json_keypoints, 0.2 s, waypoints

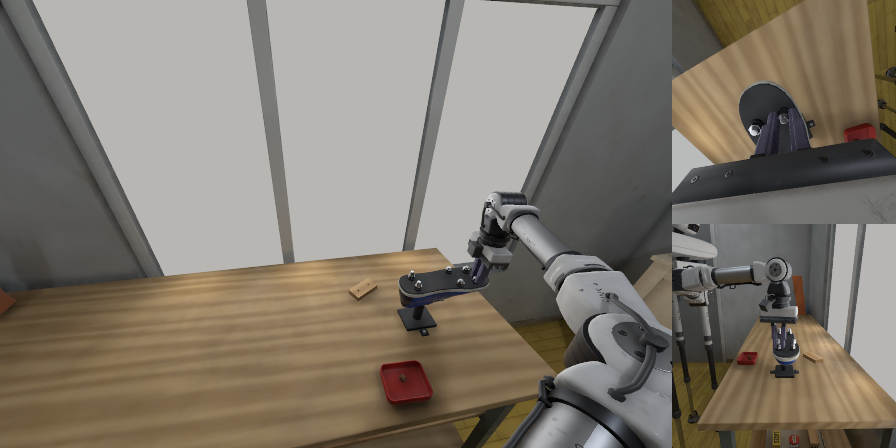R 834 -262 181, 0 0 -100, -98 -19 0, 15. Base. Camera 258 21 630, 85 20 -49, 23 -97 0
{"arm": {"points": [833.5, -261.4, 300.6, 851.0, -258.7, 180.7, 816.8, -265.2, 180.6]}, "base": [0.0, 0.0, 0.000]}

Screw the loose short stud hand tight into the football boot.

{"arm": {"points": [833.4, -261.4, 300.6, 858.3, -257.3, 180.7, 809.4, -266.7, 180.6]}, "base": [-0.1, -0.1, 0.000]}
